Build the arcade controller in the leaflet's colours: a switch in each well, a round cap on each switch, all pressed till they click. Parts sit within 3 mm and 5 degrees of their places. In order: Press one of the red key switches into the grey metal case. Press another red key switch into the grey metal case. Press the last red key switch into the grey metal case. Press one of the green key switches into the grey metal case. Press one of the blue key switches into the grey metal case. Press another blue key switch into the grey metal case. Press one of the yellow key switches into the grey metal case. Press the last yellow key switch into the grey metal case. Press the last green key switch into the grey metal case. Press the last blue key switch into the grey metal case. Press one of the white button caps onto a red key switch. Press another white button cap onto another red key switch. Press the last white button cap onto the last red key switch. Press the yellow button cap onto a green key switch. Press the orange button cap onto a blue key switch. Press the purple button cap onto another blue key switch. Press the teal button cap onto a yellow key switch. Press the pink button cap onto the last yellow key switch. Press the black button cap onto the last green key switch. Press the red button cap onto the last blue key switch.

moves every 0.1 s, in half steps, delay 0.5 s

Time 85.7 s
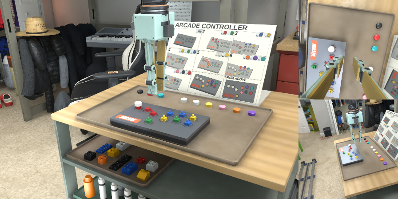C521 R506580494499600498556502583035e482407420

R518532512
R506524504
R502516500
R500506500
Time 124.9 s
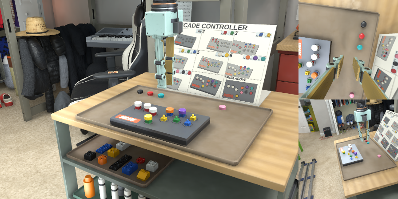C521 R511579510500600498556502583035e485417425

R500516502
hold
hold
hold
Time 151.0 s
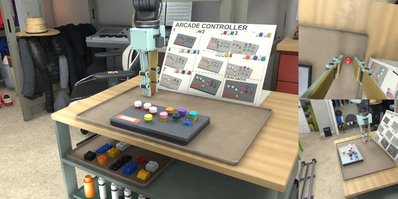C521 R497595530500600500555500583035e476440438

hold
hold
R500486500
R500470498
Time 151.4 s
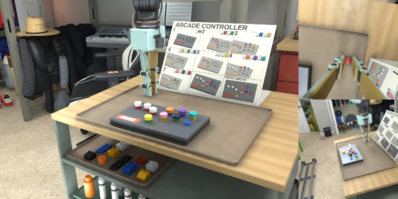C521 R497595530500600500555500583023e476440439

R504446488
R509436474
R519440444
R530458419
R534480403
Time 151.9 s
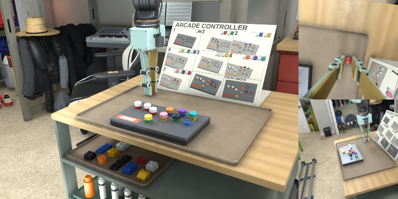C521 R497593530500600500555500583023e476439438

R536492399
R536500399
R536500397
R536500399
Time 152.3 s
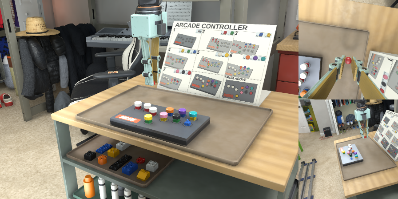C521 R500581521501600501555499583023e476426432

R536500399
R536500399
R536500397
R536500397
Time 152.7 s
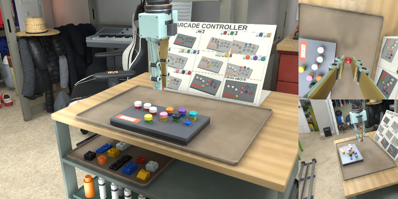C521 R508579499500600502555498583023e482410422

R536500399
R534502411
R528504425
R519508444
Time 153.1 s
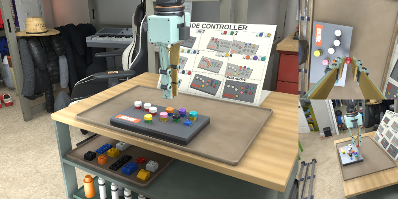C521 R515579477500600502555498583023e489400412

R513512462
R508514482
R502512492
R500506498
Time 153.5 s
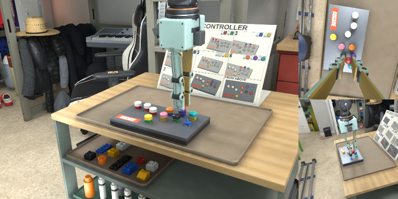C521 R522580455500600502555499583023e496393403

hold
hold
R500506500
R500512500
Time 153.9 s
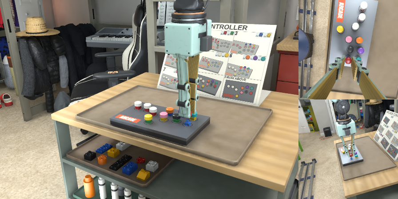C521 R525582448500600500555500583023e500392401

R500514500
R500512500
R500512500
R500512500
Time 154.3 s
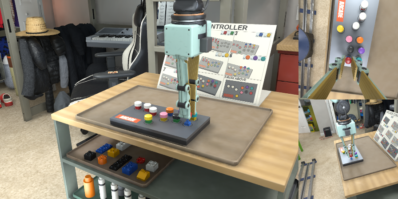C521 R525583448500600500555500583023e500393401

R500510500
R500512500
hold
hold
